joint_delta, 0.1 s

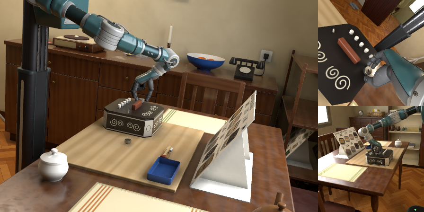R joints 68 -6 -94 52 92 -108 -148, 458 85 878, 0 0 -100, -87 -49 0, 30, tips 16 24 125, 24 69 126, 5 68 125, -10 42 58, -22 41 53. Torso joints 786. Base. Camera 1133 -1366 1321, -36 89 -28, 90 41 13

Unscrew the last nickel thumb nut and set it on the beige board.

R474552569521543558700501t499500500i500501500m501501500r500499505l500499504 T501 B500500500
